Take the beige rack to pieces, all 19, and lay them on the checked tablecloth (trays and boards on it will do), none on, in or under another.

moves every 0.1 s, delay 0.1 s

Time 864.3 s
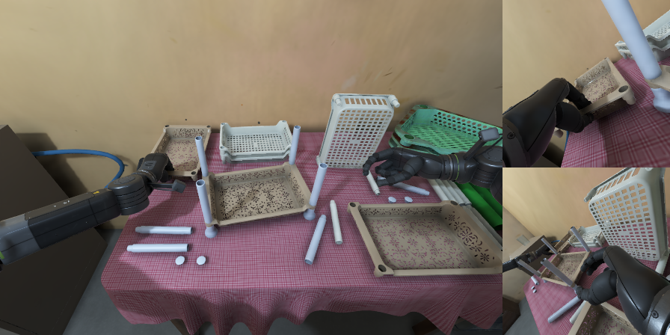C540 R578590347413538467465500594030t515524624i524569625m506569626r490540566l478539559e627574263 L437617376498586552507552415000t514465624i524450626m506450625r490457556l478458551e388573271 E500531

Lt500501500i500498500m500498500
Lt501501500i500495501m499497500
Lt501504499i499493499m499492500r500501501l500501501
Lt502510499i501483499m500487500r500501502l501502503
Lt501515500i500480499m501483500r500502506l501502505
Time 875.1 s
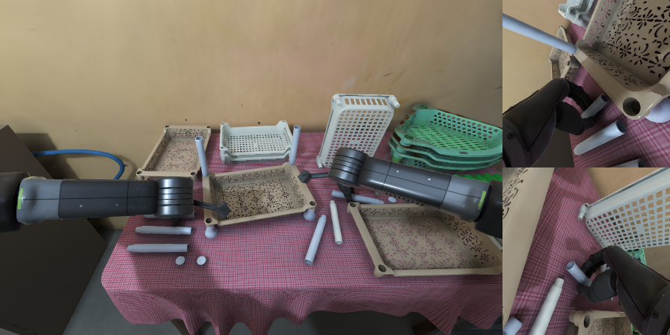C540 R576621359538592491523500597018t516529624i523561625m507562625r490542556l478542551e610560286 L451621341461592499502500400018t515471625i524438625m506438625r490457556l478458551e401551287 E500531

Rt500494500i500510501m500507500r500498503l500498504 Lt500506500i500491501m500493500r500500503l500502504
Rt500497500i500510501r500499506l500499503 Lt500503500i500490501r500501504l500501503
Ri501508500l501499505 Li500492500r500503505l501502503
R499498500i501506500r500500503 L500499500i500494500r500503504l501502503
R499495500t499501500r500500502l501499504 L500495500r500502504
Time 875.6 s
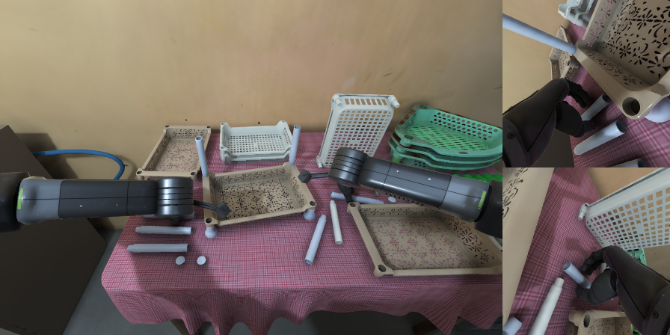C540 R576621359538592491523500597032t516524624i523571625m507570625r490540562l478540556e610560286 L451621341461592499502500400031t515476625i523429625m506431625r490460561l478461555e401551287 E500531

R497489500t499498500i501504500m500502500r500500502l500500502 L501489500t500502500i500496501m500498500r500500502
R493476501502501504500i500499500r500500502l500500502 L501476501500500498500i500501500r500500502l500500501
R486465503505503509500i500497500r500500502 L500466504499500496500i500503500
R478461505509505517500e504489498 L495461511498500492500r500500502l500499501e489482491
R471463508512506523500r500500501e505493497 L489462518497501487500r500499501
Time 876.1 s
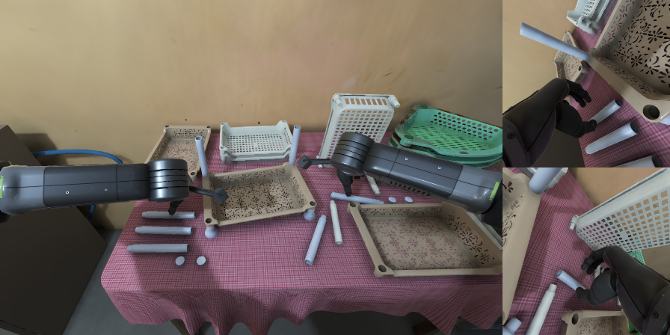C540 R571610360529596494526498597035t515522624i524573625m507571626r490540565l479539560e610557286 L452611343465594498502499400034t515478625i523428625m506429625r490461565l478462558e400547285 E500531

R468470511514507527500i500499500e505501496 L485467522496501483500r500499501l501499501
R467478512515507530500e505508495 L483474525496501479500
R470486511516507530500e507514493 L485480526496502475500l500500501
R474490511516508530500e507518492 L487484526496502471500
R480492510515507529500e507520491 L490487524496501468500
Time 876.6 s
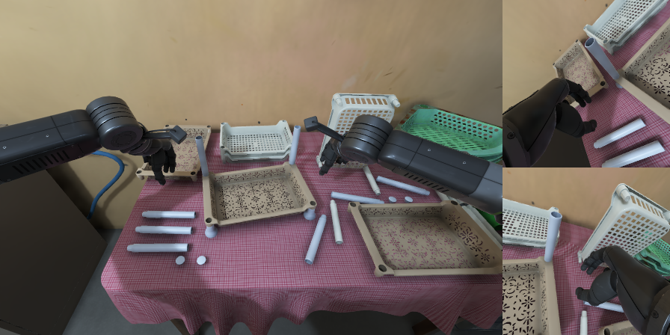C541 R553598367478596520541490591034t515522624i524571625m507572626r490540566l479539560e613558283 L446596355501600491497491400034t515478625i524428625m506429625r490460566l479461559e391543277 E500531

R484493509514507528500e507520490 L492488523497501467500
R489495508513506526500 L495491520498501466500
R493495507513506524500 L499493518498501466500
R497495507512506522500 L504495516499501466500
R499494507511506522500 L510497514500502466500
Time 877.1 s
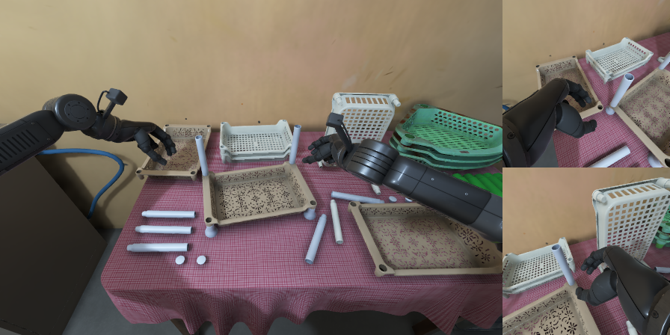C541 R544594373442568545556493583034t515522624i524571625m507572626r490540566l479539560e617569278 L445591367558580486489490401034t515478625i524428625m506429625r490460566l478461560e388554275 E500531

R500493507511505520500 L517500510500502467500
R499493506509504517500 L524501506501502469500
R498494504507503513500 L524501502501501476500
R498495502504502508500 L520501499500501485500
R499497500502501504500 L511500498500501493500
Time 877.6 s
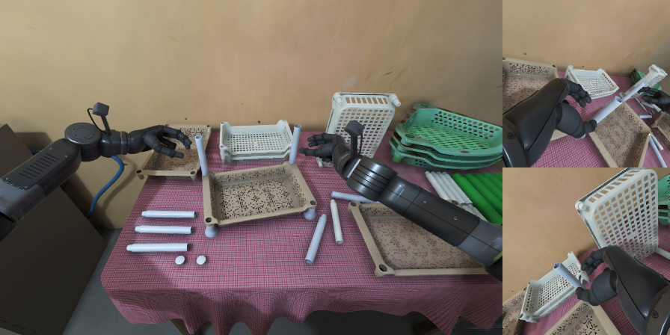C541 R543590376429540558563500577034t515522624i524571625m507572626r490540566l479539560e616580274 L456589371590541485483499401034t515478625i524428625m506429625r490460566l478461560e394572277 E500531

L505500498e502500501
Re499498501 Le500497501
hold
hold
R500499499
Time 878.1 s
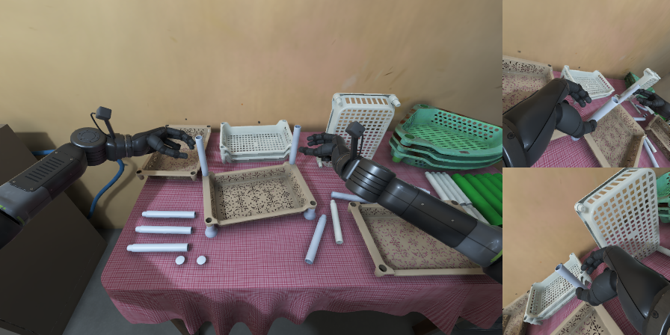C541 R543590377429538559564500577034t515522624i524571625m507572626r490540566l479539560e616581274 L458590371591537484483500401034t515478625i524428625m506429625r490460566l478461560e395573278 E500531

hold
L501498498
L502498498
hold
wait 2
R496500502 L504500498
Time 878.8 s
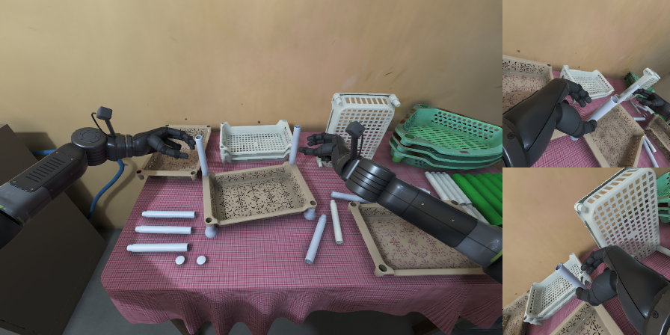C541 R543590377429538559564500577034t515522624i524571625m507572626r490540566l479539560e616581274 L458590371591537484483500402034t515478625i524428625m506429625r490460566l478461560e395573278 E500531

R492500506 L509500497
R489501510 L515501496
R487501512 L518501496
R488501510 L516501496
R491499506 L511499497
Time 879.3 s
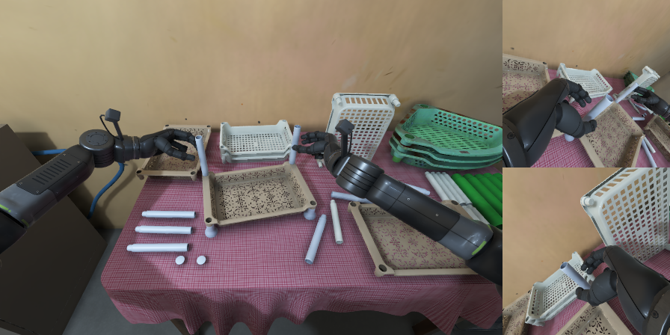C541 R538591381428538559564500577034t515522624i524571625m507572626r490540566l479539560e611582278 L464591370591537484483500402034t515478625i524428625m506429625r490460566l478461560e396574278 E500531

R496499502 L505499498
hold
hold
Rt500503500i500498500m500497500 Lt500496500i500503500m500503500
Rt500505500i500496500m500494500 Lt500494500i500505500m500505500
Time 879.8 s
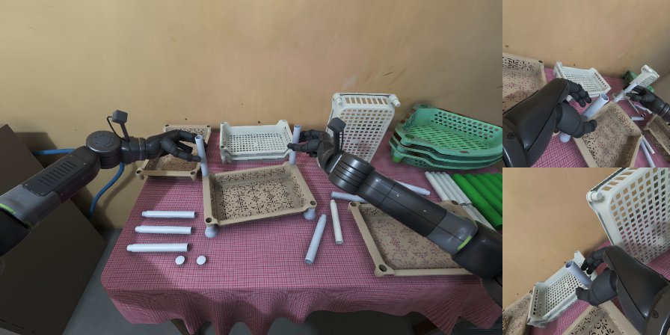C541 R536591383428538559564500577034t515522624i524571625m507571626r490540566l479539560e609583279 L466591369591537484483500402034t515478625i524429625m506429625r490460566l478461560e396575278 E500531

Rt500505500i500496500 Lt500494500i500505500m500505500
Rt500505500i500496500m500494500 Lt500494500i500505500m500506500
Rt500505500i500496500m500494500 Lt500495500i500505500m500506500
Rt500504500i500496500m500494500 Lt500495500i500505500m500506500
Rt500504500i500496500m500494500 Lt500495500i500506500m500506500
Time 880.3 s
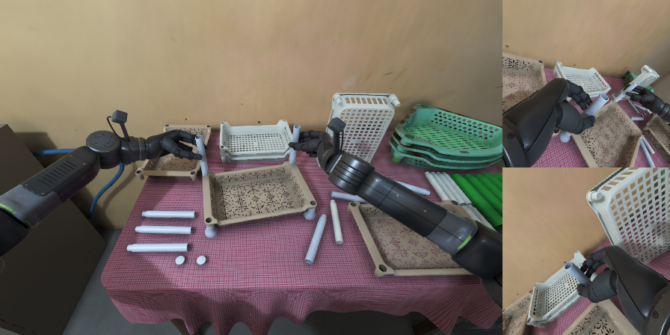C541 R536591383429538559564500577019t515530625i524565625m507562626r490540566l479539560e609583279 L466591369591537484483500402017t515469625i524437626m506437626r490460566l478461560e396575278 E500531

Rt500499500i500496500m500499499 Lt500500499i500506500m500500499
Ri500496500 Lt501493498i500502499m500503498
Ri500495500 Lt501486496i499503498m500505497r500500497l501499498
Ri500495500 Lt502482494i499505497m499507497
Ri500495500 Lt501484495i499507497r500500497l501500497
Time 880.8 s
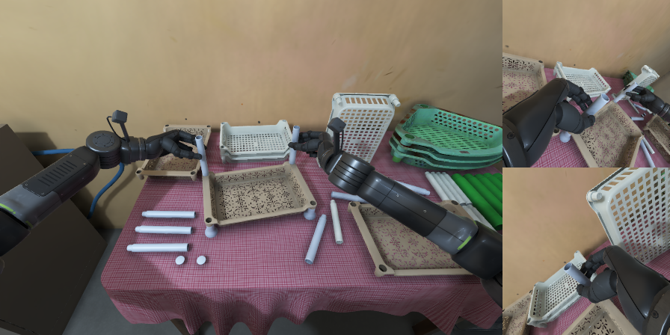C541 R536591383429538559564500577017t515528625i524559625m507561625r490540566l479539560e609583279 L466591370591537484483500402015t515468625i524439626m507439625r490460565l479461559e396575278 E500531

Rt501508498i499499499m499498499 Lm499508497r500500497l500500498
Rt501514496i499497498m499495498r500500497l500500497 Lm500508497r500500497l500500498
R500498499t502518495i498495497m499494498l501500497 L501498499r500500497l500500498
R500495499t501515496i498493497r500500497 L501495499
R500491499t501513496m500493497r500500497l501501498 L501491499r500499497l501499498
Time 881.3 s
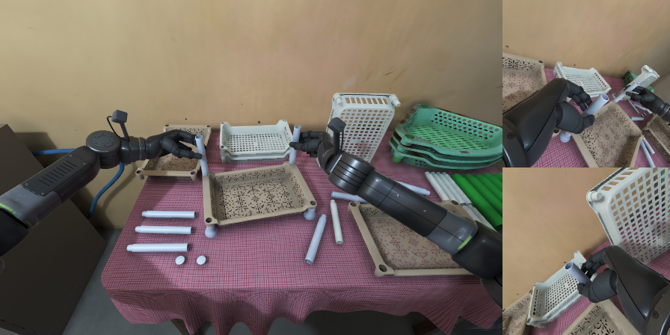C541 R536591383429538559564500577013t515531624i524559625m506561625r490540563l479539557e609583279 L467591370591537484483500402013t515467624i524438625m506439625r490460560l479460555e396575278 E500531

R501485499l500500498e501491503 L500485499
R500482499r500500497l500500498e502489504 L500482498r500499498l500499498
R500486499r500500497l500500498e501492503 L500486498
Lr499499498l500499498
Rr500501498l500501498
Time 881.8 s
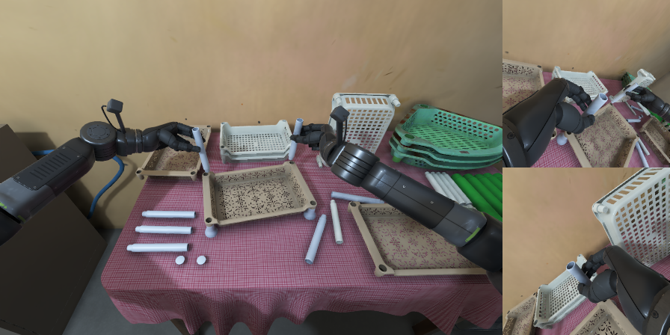C541 R536585383428538559564500577013t515531624i523558625m506560625r490540559l479540554e610579281 L466585369591537484483500401013t515467624i524439625m506439625r490459557l479459552e395572278 E500531

hold
R500498498 L501498499
R500493497500500498500r499501499l500501498 L501493499501500502500
R501487496499499495500 L500488498501499505500
R501481489496496487500 L497482495501499512500
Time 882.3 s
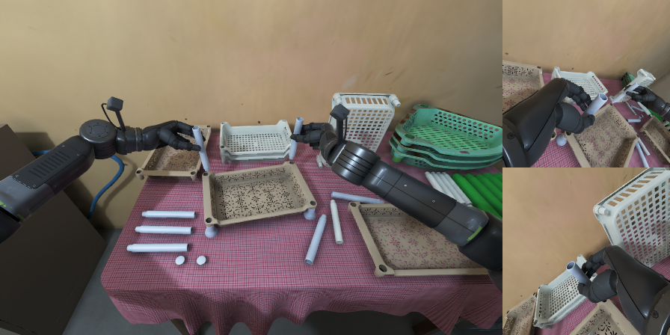C541 R536583382429539559564499577013t515531624i523558625m506560625r490541557l478541551e610578281 L467583369591539484483500401013t515467624i524439625m506439625r490458556l479458551e395571278 E500531

R503480481493493480500r500501499 L494480492502498520500
R506486475491491474500 L489485490502497526500e489458496
R509499472490490470500 L485496489502497529500e491460495
R511509474489490469500 L483505488503497531500
R512517479488490469500e501478502 L483512488503497532500
